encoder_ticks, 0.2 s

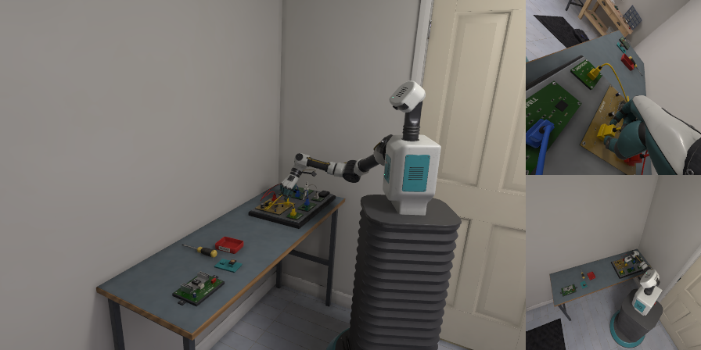R joints 29 46 66 78 -83 -82, 496 -484 74, 18 -3 -98, 46 89 6, 9, tips 14 30 124, 15 65 125, 7 43 68, -10 42 61, -22 41 54. Torso joints 374. Base. Camera 470 1567 888, 8 -95 -31, -100 -8 1
2373,2568,2803,2935,1105,1119,9,14,30,124,15,65,125,7,43,68,-10,42,61,-22,41,54,374,0,0,2048

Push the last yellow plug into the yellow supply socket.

2369,2591,2849,2952,1091,1160,24,15,20,125,15,73,125,6,43,72,-10,42,62,-22,40,56,374,0,0,2048
